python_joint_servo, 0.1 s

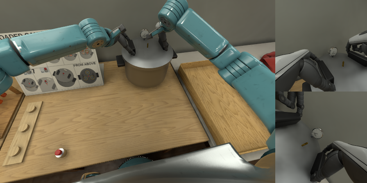R joints 72 31 -50 93 25 -94 35, 633 -249 998, 8 -30 -95, 99 -4 10, 49, tips 12 6 127, 16 95 125, 7 45 63. L joints 95 14 -93 76 55 -37 89, 638 -84 996, 5 -62 -79, -100 4 -9, 52, tips 20 0 125, 16 -89 126, 6 -45 63. Torso joints 278. Base. Camera 148 -14 1322, 56 -12 -82, -21 -98 0
right.servo_j([1.257, 0.547, -0.875, 1.624, 0.429, -1.639, 0.606])
right.gripper.move(0.049)
right.move_thumb(0.012, 0.006, 0.127)
right.move_index(0.016, 0.095, 0.125)
right.move_middle(0.007, 0.045, 0.063)
left.servo_j([1.656, 0.239, -1.630, 1.322, 0.961, -0.643, 1.555])
left.gripper.move(0.052)
left.move_thumb(0.020, 0.000, 0.125)
left.move_index(0.016, -0.089, 0.126)
left.move_middle(0.006, -0.045, 0.063)
torso.move(0.278)
base.move(0.000, 0.000, 0.000)

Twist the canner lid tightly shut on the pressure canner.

right.servo_j([1.257, 0.557, -0.867, 1.623, 0.455, -1.623, 0.575])
right.gripper.move(0.035)
right.move_thumb(0.016, 0.031, 0.126)
right.move_index(0.017, 0.060, 0.125)
left.servo_j([1.657, 0.238, -1.623, 1.349, 0.921, -0.687, 1.615])
left.gripper.move(0.037)
left.move_thumb(0.018, -0.030, 0.126)
left.move_index(0.017, -0.060, 0.124)
